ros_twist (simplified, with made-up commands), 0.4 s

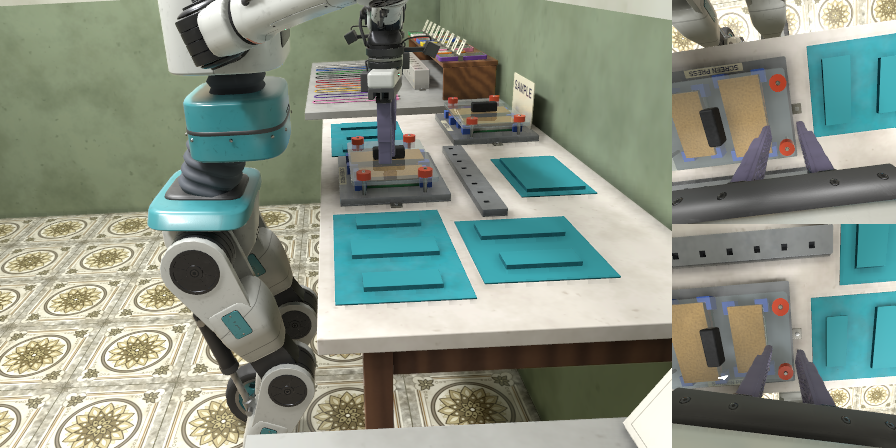R 334 -106 96, 1 -1 -100, -21 -98 1, 39. L 359 146 95, 0 0 -100, -3 100 0, 42. Base. Camera 247 -1225 437, -2 92 -40, 100 0 -5

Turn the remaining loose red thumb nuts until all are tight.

right_twist: {linear: {x: -0.101, y: -0.002, z: -0.011}, angular: {x: 0.00, y: 0.02, z: 1.61}}
right_gripper: {position: 0.039}
left_twist: {linear: {x: 0.100, y: 0.002, z: -0.014}, angular: {x: 0.00, y: -0.01, z: 1.54}}
left_gripper: {position: 0.042}
cmd_vel: {linear: {x: 0.000, y: 0.000}, angular: {z: 0.000}}
